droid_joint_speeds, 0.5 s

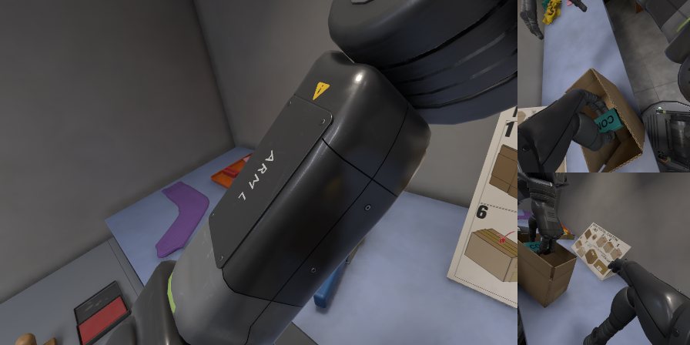R joints 50 72 17 94 124 -103 -17, 385 -402 1038, 0 42 -91, 61 72 33, 96, tips 14 -27 114, 21 121 114, 4 121 116, -13 122 112, -28 116 93. L joints 146 -3 -84 100 118 -75 51, 266 -149 990, -19 29 -94, -54 77 35, 34, tips 15 -23 124, 23 -72 126, 6 -72 125, -10 -42 56, -22 -42 51. Torso joints 139. Base. Head 64 24. Camera 155 80 1237, 29 82 -49, 88 -43 -21

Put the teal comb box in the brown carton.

[0.01, 0.00, 0.00, 0.00, 0.00, 0.00, 0.00, 0.00, 0.000, 0.000, 0.000, 0.000, 0.000, 0.000, 0.000, 0.000, 0.000, 0.000, 0.000, 0.000, 0.000, 0.000, 0.000, -0.28, -0.10, -0.27, 0.29, -0.47, 0.28, 0.33, 0.80, 0.000, 0.000, 0.000, 0.000, 0.000, 0.000, 0.000, 0.000, 0.000, 0.000, 0.000, 0.000, 0.000, 0.000, 0.000, -0.002, 0.000, 0.000, 0.000, 0.00, 0.00]
